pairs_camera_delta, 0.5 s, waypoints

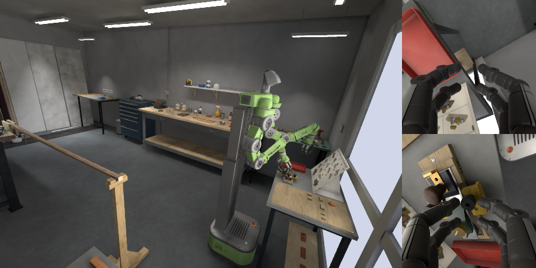R 711 310 1508, 26 93 27, -62 -5 78, 27, tips 19 -21 147, 18 22 146, -18 21 146, -18 -21 146. L 1026 178 1727, -9 95 32, 88 -7 46, 26, tips 18 21 146, 18 -21 147, -18 -21 147, -18 21 147. Base. Camera 766, 8 -94 -32

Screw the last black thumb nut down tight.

R: position x=-16 y=+0 z=+6 rotation rx=-10.0 ry=-62.0 rz=-11.7 grip=+1 thumb thumb_x=+0 thumb_y=+0 thumb_z=+0 index index_x=+0 index_y=+1 index_z=+0 middle middle_x=+0 middle_y=+1 middle_z=+0 ring ring_x=+0 ring_y=+0 ring_z=-1 | L: position x=+0 y=+0 z=+0 rotation rx=+0.1 ry=+0.0 rz=+0.0 grip=-1 thumb thumb_x=+0 thumb_y=+0 thumb_z=+0 index index_x=+0 index_y=+0 index_z=+0 middle middle_x=+0 middle_y=+0 middle_z=+0 ring ring_x=+0 ring_y=+0 ring_z=+0 | base forward=+0 left=+0 turn_left=+0.0
